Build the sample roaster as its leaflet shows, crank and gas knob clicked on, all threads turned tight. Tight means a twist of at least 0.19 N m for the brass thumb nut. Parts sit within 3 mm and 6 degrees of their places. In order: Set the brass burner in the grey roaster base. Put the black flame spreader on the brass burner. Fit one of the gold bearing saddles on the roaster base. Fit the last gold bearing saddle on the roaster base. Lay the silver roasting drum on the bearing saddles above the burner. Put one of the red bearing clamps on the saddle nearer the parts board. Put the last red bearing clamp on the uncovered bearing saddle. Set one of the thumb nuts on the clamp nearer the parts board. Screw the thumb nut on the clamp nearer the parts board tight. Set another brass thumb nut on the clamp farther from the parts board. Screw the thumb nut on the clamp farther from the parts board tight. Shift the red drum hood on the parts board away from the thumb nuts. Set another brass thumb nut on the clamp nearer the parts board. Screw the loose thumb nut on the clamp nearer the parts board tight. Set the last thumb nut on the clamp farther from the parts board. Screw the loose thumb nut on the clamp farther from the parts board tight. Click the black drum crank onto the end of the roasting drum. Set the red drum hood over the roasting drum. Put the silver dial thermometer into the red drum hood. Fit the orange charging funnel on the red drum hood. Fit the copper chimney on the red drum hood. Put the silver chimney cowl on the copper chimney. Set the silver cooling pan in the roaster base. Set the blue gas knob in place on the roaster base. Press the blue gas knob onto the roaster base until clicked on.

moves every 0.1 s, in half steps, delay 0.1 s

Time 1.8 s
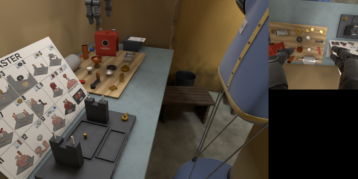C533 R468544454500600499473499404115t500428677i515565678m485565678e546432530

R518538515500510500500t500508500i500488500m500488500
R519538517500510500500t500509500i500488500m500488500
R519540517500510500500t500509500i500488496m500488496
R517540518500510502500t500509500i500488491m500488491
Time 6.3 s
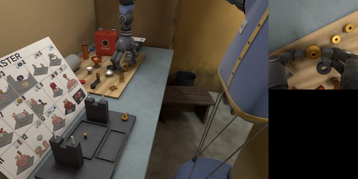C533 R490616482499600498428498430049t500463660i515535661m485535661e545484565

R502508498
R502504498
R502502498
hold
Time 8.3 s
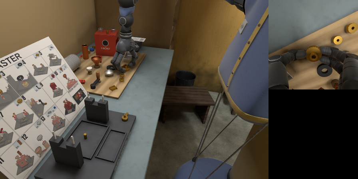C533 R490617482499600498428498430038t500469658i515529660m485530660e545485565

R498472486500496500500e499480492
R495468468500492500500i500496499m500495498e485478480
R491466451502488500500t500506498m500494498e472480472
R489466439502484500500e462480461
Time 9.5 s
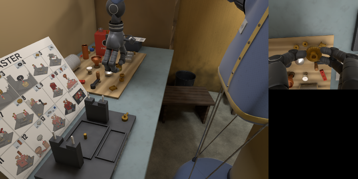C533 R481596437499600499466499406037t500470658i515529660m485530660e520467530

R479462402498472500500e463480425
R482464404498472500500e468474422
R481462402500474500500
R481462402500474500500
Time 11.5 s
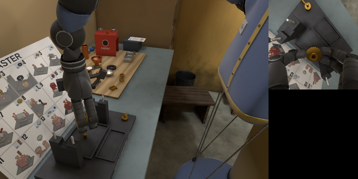C533 R464600354501600499545498411037t500470658i515529660m485530660e497466450

R502540502
R504530499
R502518500
hold
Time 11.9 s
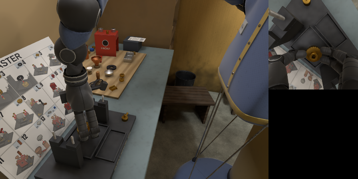C533 R464609354501600498545498411037t500470658i515529660m485530660e494474449

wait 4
R502498500
hold
hold
hold
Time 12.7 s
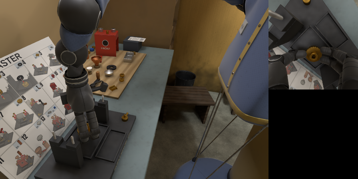C533 R464609354501600498545498411037t500470658i515529660m485530660e494474449

R500500500
R498504500
R498506498
R498504498
R500504498
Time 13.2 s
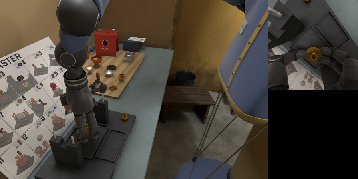C533 R463611354501600498545498411037t500470658i515529660m485530660e493475449

R502506498
R502506498
R500506500
R502506500
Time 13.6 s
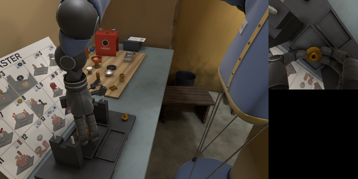C533 R463612354501600498545498411037t500470658i515529660m485530660e493476449

R502506500
R502506498
R502506498
R502508500
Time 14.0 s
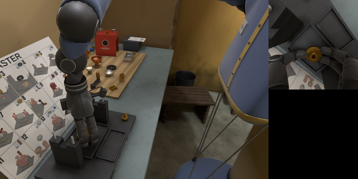C533 R463615354501600498545498411037t500470658i515529660m485530660e492478448

R502506500
R502506500
R502506500
R502506500e499504496
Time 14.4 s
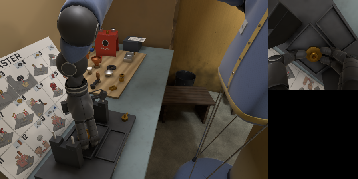C533 R463617354501600498545498411037t500470658i515529660m485530660e492479448

hold
R502496500
hold
hold
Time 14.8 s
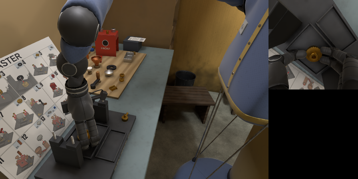C533 R463617354501600498545498411037t500470658i515529660m485530660e492479448

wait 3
R502498498t500504499i500497499m500496499
Rt500501500i500499500m500499500
Rt500499500i500501500m500501500
Rt500498500i500502500m500502500
Rt500497500i500504500m500503500
Rt500495501i500505501m500504502
Rt500494505i500507506m500507507
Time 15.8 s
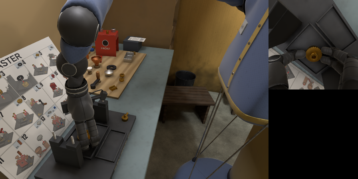C533 R463617354501600498545498411043t500467659i515532660m485533660e492479448

Rt500495504m500504505
Rm500502503
R502502500
R502500500i500502501m500503501
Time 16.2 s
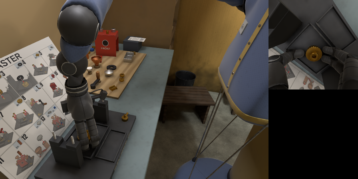C533 R463616354501600498545497411053t500461663i515537665m485537665e492478448

R502490500
R502476498i500502501
R502458498t500499501i500501500
R502446498i500500499m500499500
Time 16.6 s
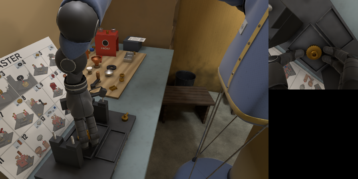C533 R463613354501600498545498411055t500461663i515539666m485539666e493477448

R502432500m500499500
R502418502
R503404506
R503400518e526438523
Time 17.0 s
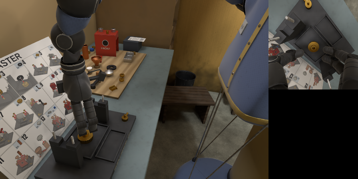C533 R463597355501600498545498411055t500461664i515538665m485538666e496469451

R503416546500498500500
R505440578500494500500
R506468598502494498500
R508486606502494498500e519480586
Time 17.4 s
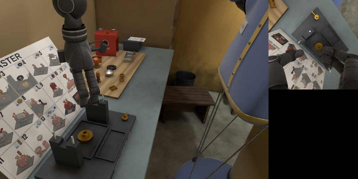C533 R464581370500600498548498412055t500461664i515539665m485538666e502455467

R508500606502492498500e519486588
R508504606502492500500e519494588
R508508606502494500500e519498588
R508510606502494500500e523500586
